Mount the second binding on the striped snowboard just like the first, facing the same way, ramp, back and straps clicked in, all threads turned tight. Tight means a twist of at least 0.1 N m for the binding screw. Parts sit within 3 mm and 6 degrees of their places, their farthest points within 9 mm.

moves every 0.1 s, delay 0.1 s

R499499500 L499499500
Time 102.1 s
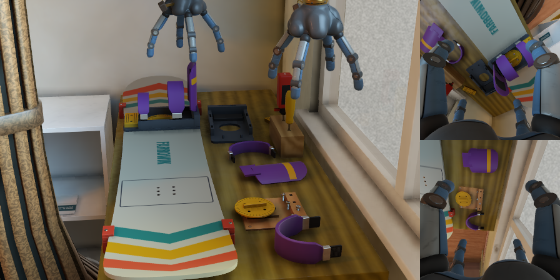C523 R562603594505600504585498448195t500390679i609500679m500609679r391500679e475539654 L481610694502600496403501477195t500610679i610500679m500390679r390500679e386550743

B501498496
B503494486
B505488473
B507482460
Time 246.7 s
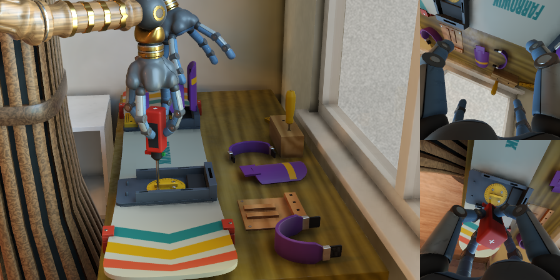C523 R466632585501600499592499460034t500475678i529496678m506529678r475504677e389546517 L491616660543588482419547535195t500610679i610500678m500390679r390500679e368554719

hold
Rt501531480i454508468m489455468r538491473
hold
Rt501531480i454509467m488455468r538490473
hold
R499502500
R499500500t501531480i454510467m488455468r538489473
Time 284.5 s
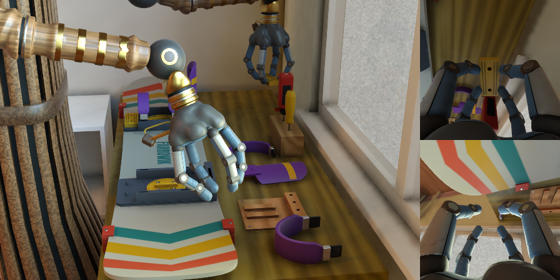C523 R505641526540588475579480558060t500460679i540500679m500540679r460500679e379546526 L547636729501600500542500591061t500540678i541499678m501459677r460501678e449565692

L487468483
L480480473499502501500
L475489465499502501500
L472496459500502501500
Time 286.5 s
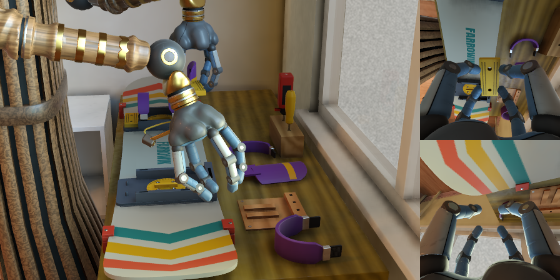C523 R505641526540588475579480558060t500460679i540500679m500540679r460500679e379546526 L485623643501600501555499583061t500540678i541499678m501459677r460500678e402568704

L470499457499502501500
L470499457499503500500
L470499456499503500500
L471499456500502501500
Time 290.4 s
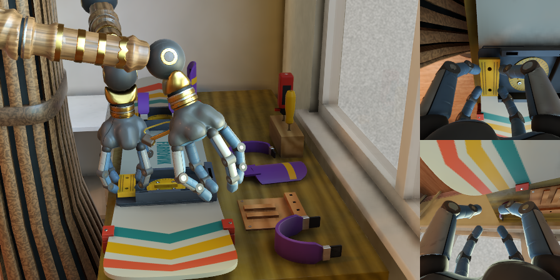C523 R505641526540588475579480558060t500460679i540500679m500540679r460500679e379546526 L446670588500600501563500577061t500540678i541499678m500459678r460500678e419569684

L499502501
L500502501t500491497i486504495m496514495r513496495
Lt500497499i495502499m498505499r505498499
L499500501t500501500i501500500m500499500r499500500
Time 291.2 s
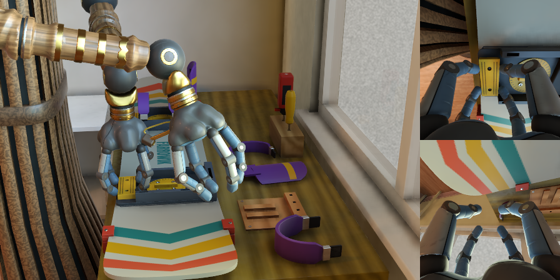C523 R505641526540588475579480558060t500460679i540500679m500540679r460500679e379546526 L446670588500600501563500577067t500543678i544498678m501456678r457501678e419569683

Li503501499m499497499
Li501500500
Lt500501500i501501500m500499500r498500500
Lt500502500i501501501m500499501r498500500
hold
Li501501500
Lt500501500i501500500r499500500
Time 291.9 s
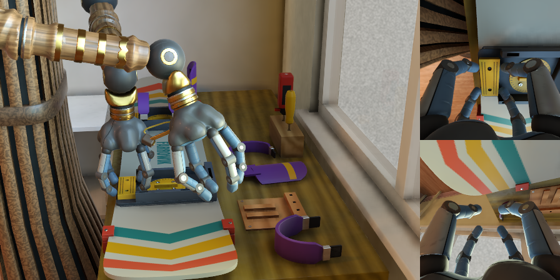C523 R505641526540588475579480558060t500460679i540500679m500540679r460500679e379546526 L446670588500600501563500577075t500547678i547500679m500453679r453500679e419569683

Li501500500
L500499500m500499500
L500496500
L499492501
L499491501499500500500
L499493501499498500500t500499500i498500500m500502500r502500500
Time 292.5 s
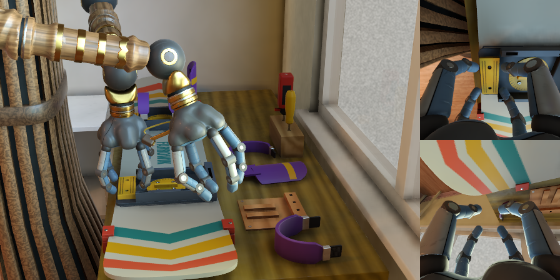C523 R505641526540588475579480558060t500460679i540500679m500540679r460500679e379546526 L446668588500600500563500577076t500547678i547500679m500452679r452500679e419569684

L499496501500487500500t500496500i496500500m500505500r504500500
L499499500500474500500i496500500r504500500
L500500500500465500500t500496500i496500500m500505500r504500500
L500500501500462500500t500496500i496500500m500505500r504500500
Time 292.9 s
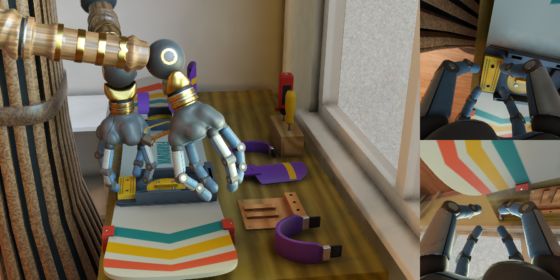C523 R505641526540588475579480558060t500460679i540500679m500540679r460500679e379546526 L446667588500600500533500594067t500543678i543500679m500457679r456500679e418569685

L500499501500465500500t500499500i499500500m500501500r501500500
L499500501500471500500t500493498i489500496m500511496r511500496
L499501501500483500500t500499500i499500500m500501500r501500500
L499502501t500495498i492500497m500509497r509500497
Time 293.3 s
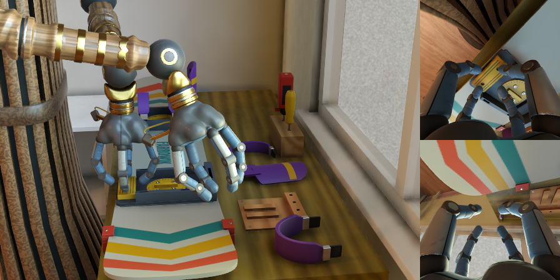C523 R505641526540588475579480558060t500460679i540500679m500540679r460500679e379546526 L446667588500600500490500600055t500538677i537500677m500463677r463500677e418569685

L500503501t500488495i482500493m500518492r518500493
L500502501500500500500t500500501i500500501m500501500r500500501
Lt500506503i508500504m500490504r491500504
L499500500i513500505m500486506
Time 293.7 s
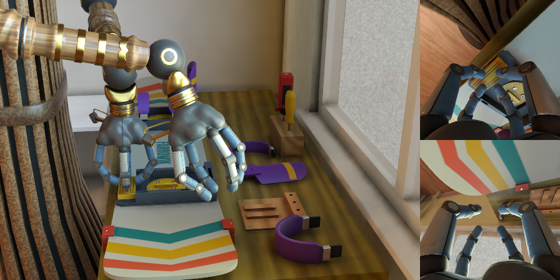C523 R505641526540588475579480558060t500460679i540500679m500540679r460500679e379546526 L446668588500600500490500599048t500535677i533500677m500468676r467500677e419569684

Lt500505502
Lt500504502
Lt500504502m500496501
L499503502t500504502m500495502
L499505502t500505502
L499508502m500495502
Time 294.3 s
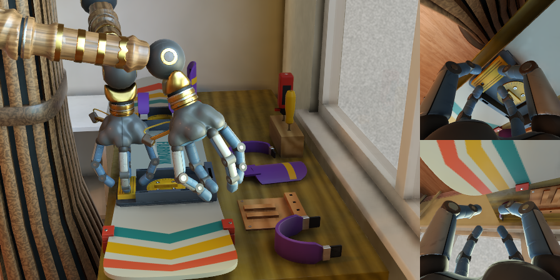C523 R505641526540588475579480558060t500460679i540500679m500540679r460500679e379546526 L446668588500600500490500600056t500538678i540500679m500462678r460500679e419569684

L499511502t500506502
L499512502
L499513503t500506503m500494503
Lt500506503m500493503
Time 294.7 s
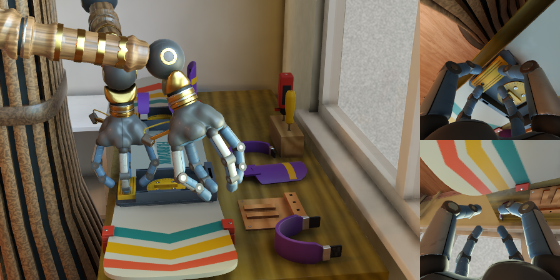C523 R504641526540588475579480558060t500460679i540500679m500540679r460500679e379546526 L446668587500600501490499599056t500539678i540500679m500463677r460500679e420569683

Lt500501501i497500499m500499501r504500499
Lt500497499i491500497m500505499r509500497
Lt500493498i487500495m500511497r514500495
Rt500502500i498500500m500498500r502500500 Lt500491498i487500495m500513496r513500495
Rt500504498i496500498m500494498r505500498 L499509503t500492498
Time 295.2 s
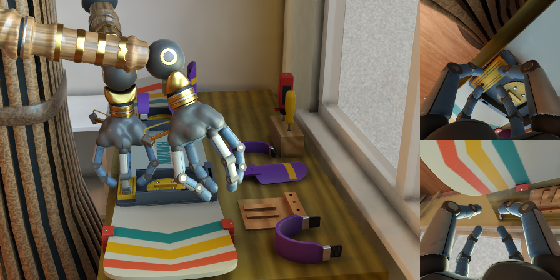C523 R505641526540588475579480558059t500460679i540500679m500540679r460500679e379546526 L446669588500600501490499599053t500538677i530500675m500465676r471500675e420569683

Rt500501500i499500500m500498500r502500500 L499506503t500497500i502500501m500505499r498500501
L498501503t500500501i508500503m500502500r492500503
Rt500499501i501500501m500502501 L498495503
L499487502i505500502m500501500
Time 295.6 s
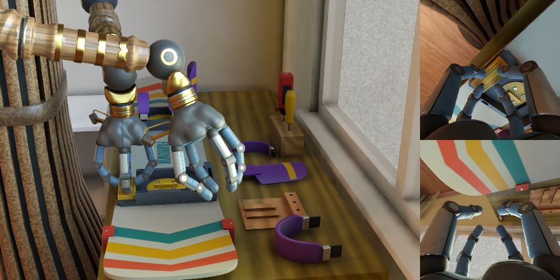C523 R505641526540588475579480558055t500462679i538500678m500537679r462500679e379546526 L446668588500600501490499599049t500536677i530500675m500467676r470500675e419569684

L500480501t500504502i508500503m500493503r491500503
L499481501
L499485501t500503501
L499492500
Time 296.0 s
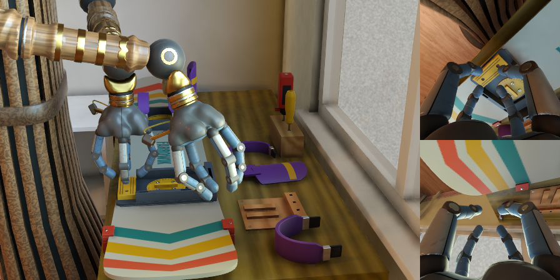C523 R505640526540588475579480558056t500462679i538500679m500538679r462500679e379546526 L446661588500600500490500600058t500539679i538500678m500461679r462500678e417569686

hold
hold
L500499501
Lt500503500i504500500m500497500r497500500
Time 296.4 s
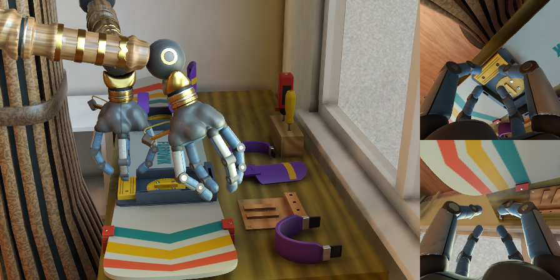C523 R505641526540588475579480558056t500462679i538500679m500538679r462500679e379546526 L446659588500600500490500600060t500540679i539500678m500460679r461500679e417569686

Lt500508500i509500500m500491500r491500500
Lt500513500i514500500m500486500r486500500
Lt500516500i517500500m500483500r483500500
Lt500517500i518500500m500482500r482500500
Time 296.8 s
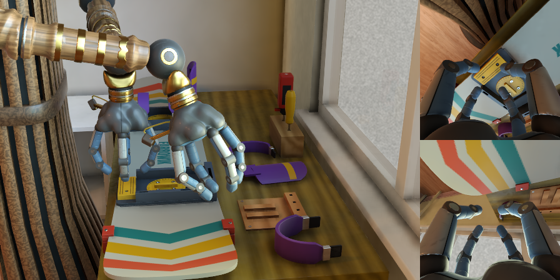C523 R505641526540588475579480558056t500462679i538500679m500538679r462500679e379546526 L446659588500600500490500600081t500550679i550500679m500450679r450500679e417569686

Lt500518500i518500500m500482500r482500500
Lt500518500i518500500m500482500r482500500
Lt500517500i519500500m500482500r481500500
Lt500517500i519500500m500482500r481500500
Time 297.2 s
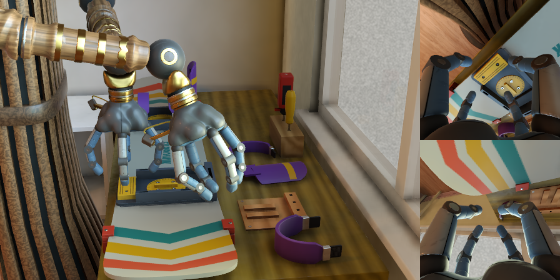C523 R505641526540588475579480558056t500462679i538500679m500538679r462500679e379546526 L446659588500600500490500600125t500573679i572500679m500428679r428500679e417569686

Lt500517500i518500500m500482500r482500500
Lt500517500i518500500m500482500r482500500
Lt500518500i518500500m500482500r482500500
Lt500518499i518500499m500482499r482500499
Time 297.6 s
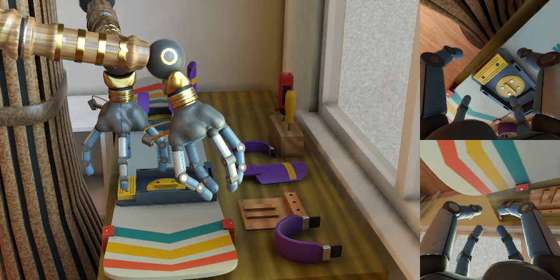C523 R505641526540588475579480558056t500462679i538500679m500538679r462500679e379546526 L446659588500600500490500600171t500595679i595500679m500405680r405500679e417569686

Lt500509500
Lt500506500i505500500
Lt500502500r499500500
Lt500498500i497500501m500502501r503500501
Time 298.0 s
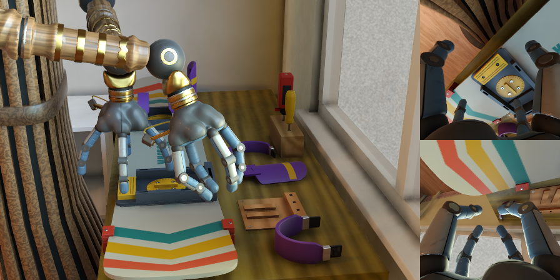C523 R505641526540588475579480558056t500462679i538500679m500538679r462500679e379546526 L446659588500600500490500600195t500610679i610500678m500390679r390500678e417569686

L501499502499499499500t500498500i499500500m500501500r501500500
L504499503497497497500
L507498506496495495500
L510497509494493494500
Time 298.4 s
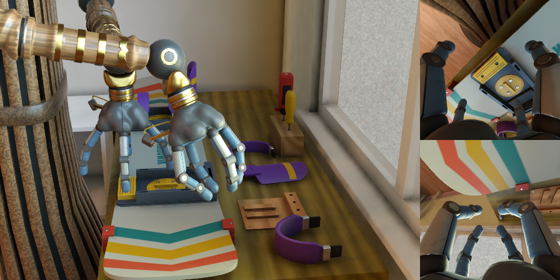C523 R505641526540588475579480558056t500462679i538500679m500538679r462500679e379546526 L447659589503600497487503599195t500609679i608500679m500391679r391500679e415569689

L514496510492490492500
L516496511491489490500
L517496512490488490500e481498523
L517496512489488490500
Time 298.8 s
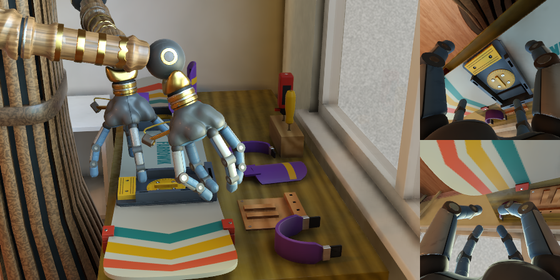C523 R505641526540588475579480558056t500462679i538500679m500538679r462500679e379546526 L456657593517597484471520594195t500609679i609500679m500391679r391500678e406569699

L518496512488489491500
L519496512488489491500
L521496514489488493500
L525497515489487495500
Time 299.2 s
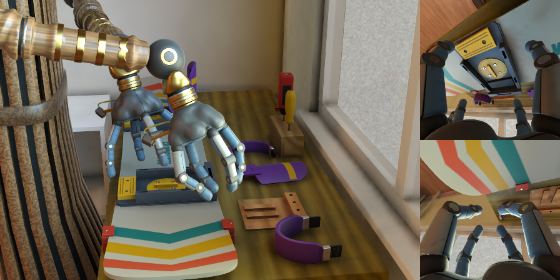C523 R505641526540588475579480558056t500462679i538500679m500538679r462500679e379546526 L464655596530591473461538584195t500609679i609500679m500391679r391500678e398567707

L530498517490486498500
L535499520491485500500
L539499521492485502500
L542500523492485504500
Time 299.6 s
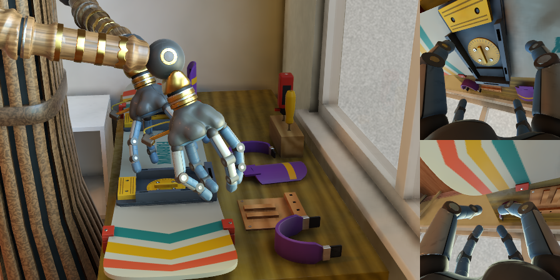C523 R505641526540588475579480558056t500462679i538500679m500538679r462500679e379546526 L479655603538587468444549567195t500609679i609500679m500391679r391500678e395566708

L544500524493484505500
L544500524493484506500
L543499524493484506500
L543499524493484505500
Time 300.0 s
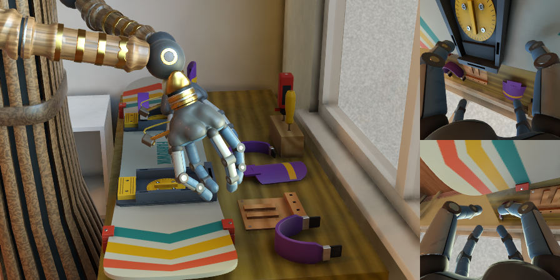C523 R505641526540588475579480558056t500462679i538500679m500538679r462500679e379546526 L499655612538587467426549545195t500609679i609500679m500391679r391500678e400567703

L541500523494485505500
L540500522495485506500
L537502520497485508500
L532503517499486509500
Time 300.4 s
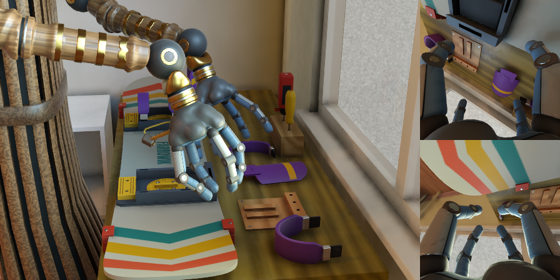C523 R505641526540588475579480558056t500462679i538500679m500538679r462500679e379546526 L520655622536588469411542519195t500609679i609500679m500391679r391500678e409569697

L527505514501488511500
L523506512503488512500
L521506510505488513500
L520506510506489513500
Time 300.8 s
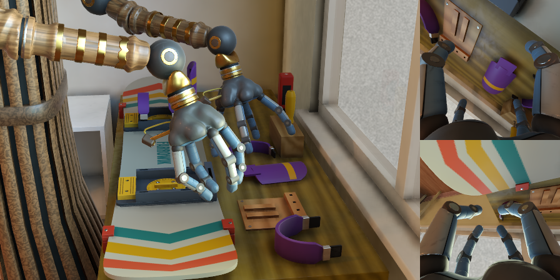C523 R505641526540588475579480558056t500462679i538500679m500538679r462500679e379546526 L530658627526594478404528504195t500609679i609500679m500391679r391500678e424569689

L520507510507489513500
L519508510507488513500
L518509509507489511500
L516511508506491509500
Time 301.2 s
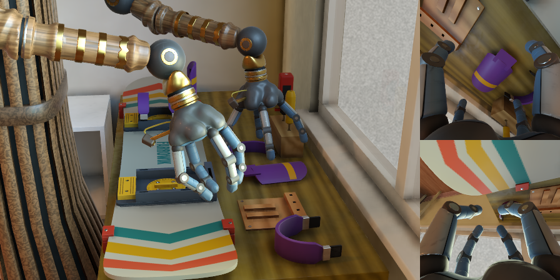C523 R505641526540588475579480558056t500462679i538500679m500538679r462500679e379546526 L539662631510599491401509489195t500609679i609500679m500391679r391500678e443565680

L512512507505493507500
L508512506504494506500
L504511503
L502509501501499501500
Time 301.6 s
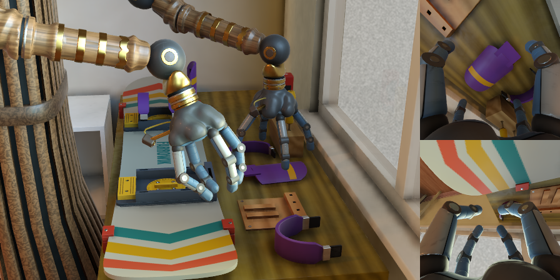C523 R505641526540588475579480558056t500462679i538500679m500538679r462500679e379546526 L544668633500600499402500479195t500609679i609500679m500391679r391500678e456561675

L499506501
hold
hold
L499499501
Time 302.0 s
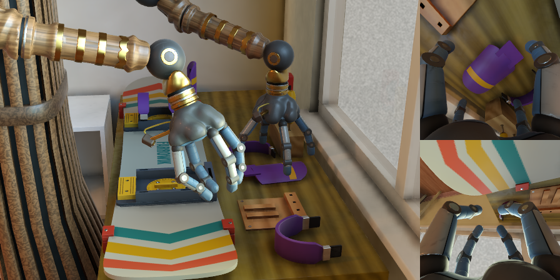C523 R505641526540588475579480558056t500462679i538500679m500538679r462500679e379546526 L544670633500600500402500478195t500609679i609500679m500391679r391500678e457560674

hold
L499502501
L499506501
L499511501
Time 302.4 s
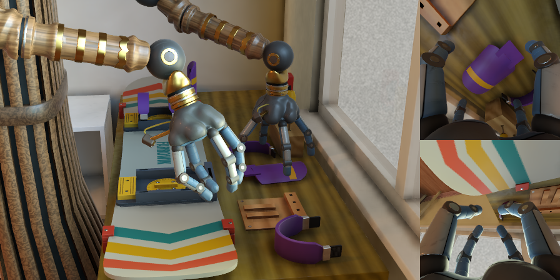C523 R505641526540588475579480558056t500462679i538500679m500538679r462500679e379546526 L544673633500600500402500478195t500609679i609500679m500391679r391500678e457560674

L499513501500500499500
L499514501
L499513500
L499510501
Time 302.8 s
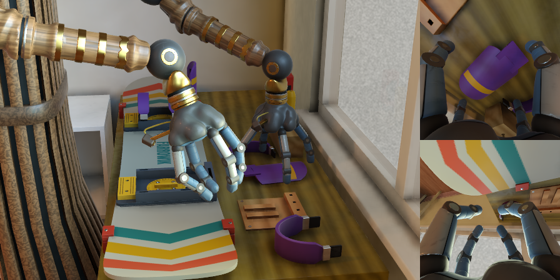C523 R505641526540588475579480558056t500462679i538500679m500538679r462500679e379546526 L544678633500600500402500478195t500609679i609500679m500391679r391500678e461558672

L498507501
L499503501
hold
hold
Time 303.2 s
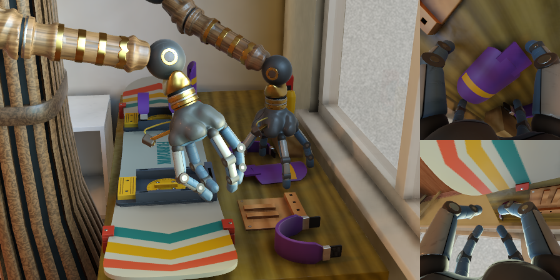C523 R505641526540588475579480558056t500462679i538500679m500538679r462500679e379546526 L544680634500600500402500478195t500609679i609500679m500391679r391500678e462558672

Lt500499500i498500501m500502501r503500501
Lt500493503i488500504m500512504r513500504
Lt500498501i498500501m500502501r502500501
Lt500493502i488500503m500512503r512500503
Lt500486503i478500504m500522504r522500504
Lt500481503i470500504m500530504r530500504
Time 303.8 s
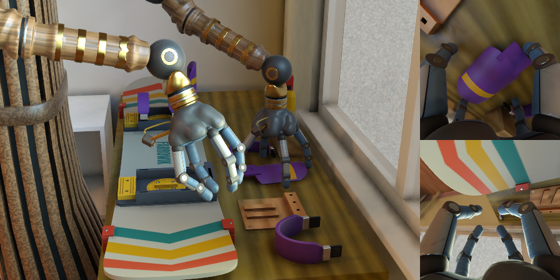C523 R505641526540588475579480558056t500462679i538500679m500538679r462500679e379546526 L544680634500600500402500478181t500602681i594500683m500401682r406500683e462558672

Lt500472503i461500501m500542502r539500501
Lt500469503i467500499m500547502r533500499
Lt500470502i478500496m500546499r522500496
Lt500474501i500500498m500537500r500500498
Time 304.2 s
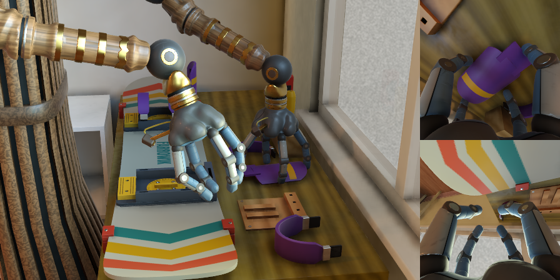C523 R505641526540588475579480558056t500462679i538500679m500538679r462500679e379546526 L544680634500600500402500478178t500600681i556500684m500402682r444500684e462558672

Lt500482502i513500500m500525502r487500500
Lt500493502i506500501m500510502r494500501
Lt500501501i496500501m500501502r504500501
Lt500502501i494500500m500500502r506500500
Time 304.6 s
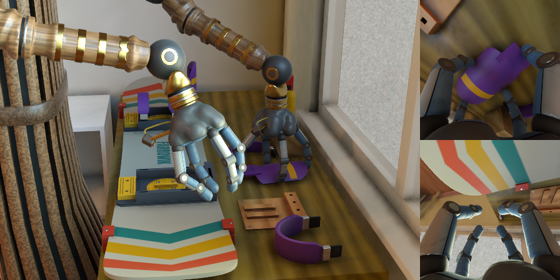C523 R505641526540588475579480558056t500462679i538500679m500538679r462500679e379546526 L544680634500600500402500478182t500601680i560500683m500400680r440500683e462558672

Lt500502501i497500500m500500502r503500500
Lt500502500i501500500m500500501r499500500
Lt500503500i504500500r496500500
Lt500507499i508500497m500496499r491500497
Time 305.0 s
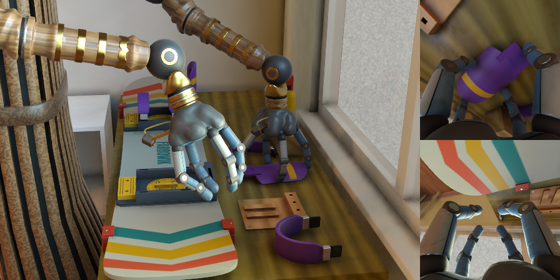C523 R505641526540588475579480558056t500462679i538500679m500538679r462500679e379546526 L544680634500600500402500478188t500606680i559500683m500398682r441500683e462558672

Lt500508498i515500496m500494498r484500496
Li518500497m500494498r482500497
Lt500500499i519500498m500495498r482500498
Li517500499r483500499
